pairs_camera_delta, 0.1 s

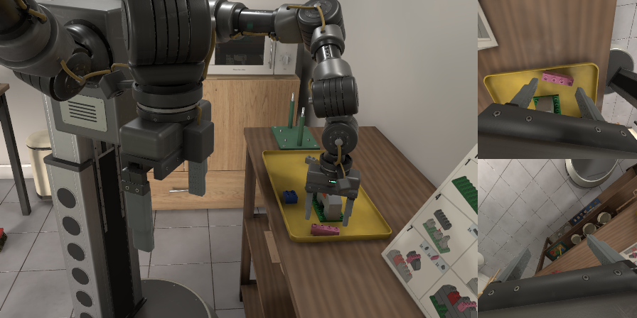R -77 59 493, -4 89 46, 38 -41 83, 110. L 201 132 972, -4 89 46, -97 -14 19, 74. Base. Camera 603, 4 -89 -46

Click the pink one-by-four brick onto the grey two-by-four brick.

R: position x=+0 y=+0 z=+0 | L: position x=+0 y=+7 z=+4 | base forward=+0 left=+0 turn_left=+0.0
